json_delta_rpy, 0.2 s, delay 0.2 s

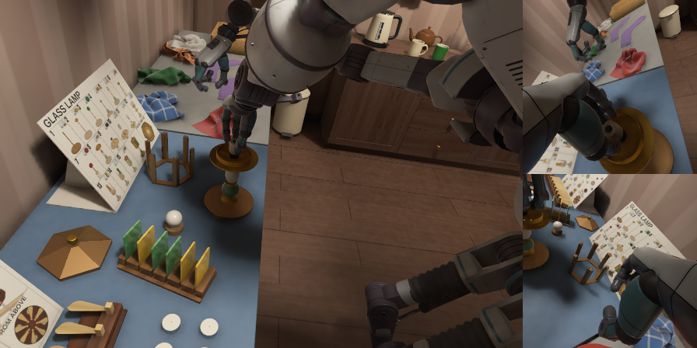R 775 -490 967, -4 3 -100, 71 70 0, 16, tips 24 33 134, 25 83 136, 9 54 93. L 661 -192 973, 4 0 -100, -44 90 -1, 35, tips 20 -30 153, 34 -85 154, 9 -84 154. Base. Camera 618 588 1481, -4 -79 -61, -99 -5 14

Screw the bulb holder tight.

{"left": {"grip": 0.17}}
